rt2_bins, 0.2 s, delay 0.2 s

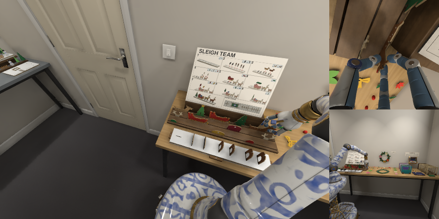R 527 -267 60, 25 11 -96, 97 -8 24, 16, tips 0 -16 147, 14 8 147, -14 8 147. Base. Head 16 48. Camera 16 173 605, 65 19 -74, 28 -96 0

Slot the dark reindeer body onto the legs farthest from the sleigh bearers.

0 128 128 128 128 128 128 255 128 131 128 125 127 128 130 127 128 128 128 128 128 128
